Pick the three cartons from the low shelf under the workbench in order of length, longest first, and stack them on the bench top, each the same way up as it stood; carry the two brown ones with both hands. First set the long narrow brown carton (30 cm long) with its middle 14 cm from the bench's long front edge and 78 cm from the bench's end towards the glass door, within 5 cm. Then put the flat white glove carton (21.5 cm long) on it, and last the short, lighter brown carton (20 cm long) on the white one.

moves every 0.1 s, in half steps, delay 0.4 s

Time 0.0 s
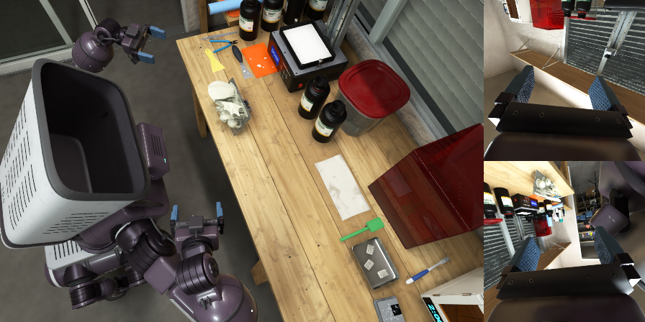C567 R478692302492549587400498491094e516738220 L436709448596506472528489595094e337771450

hold
R504504499500498506500 L501498502498500501500
R510510497500494515500 L502494508497500503500
R516516497501490525500 L506490513493500504500
R520520496501486531500 L507486515491498505500
R522522495500484535500 L507486517492498507500
R524522495498484536500 L505486517492498507500
R524522495500486535500 L505486517492498507500
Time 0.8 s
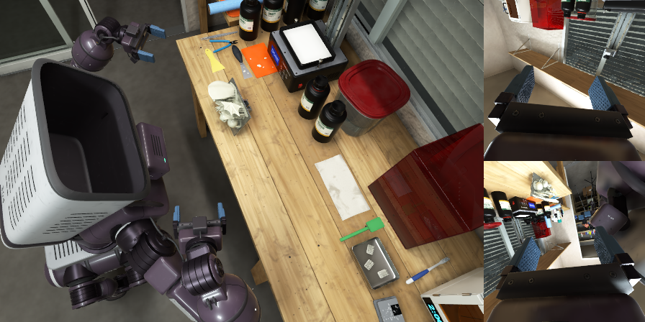C567 R480694301486548586401491489094e516741221 L437708449596507472529491595094e336770450

R522520495500486535500 L505486517491498505500
R521522494500486535500 L509486516491500505500
R521524494502486535500 L509490516489500505500
R520526492504486534500 L510494514490498507500
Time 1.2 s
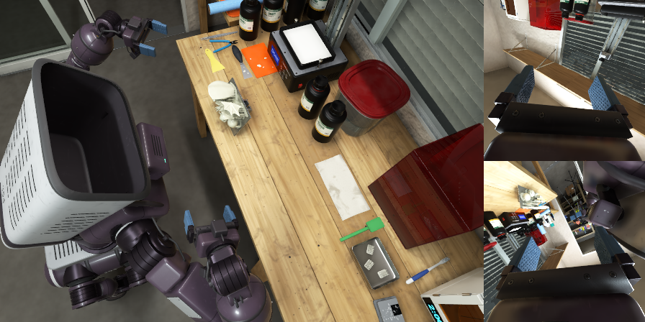C567 R484698300465542584408467478094e516755226 L438705452596510472528499596094e336765454

R520526490505486536500 L510496514490498507500
R520528490505486536500 L510496514490498507500
R518528490507486536500e463566524 L510498514490498507500
R517528488507488536500e461564524 L512500511488498508500
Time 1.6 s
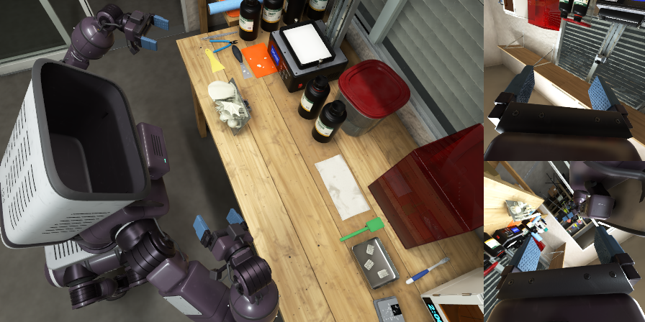C567 R489703299447528580422445468094e513769230 L440702456595512472527507596094e337760457

R517528486507488536500e456562520 L514502510488498508500
R518528484509490535500 L514506510488498508500
R516528483511492534500 L512510511488498508500
R515530481511492534500 L511514509486498509500
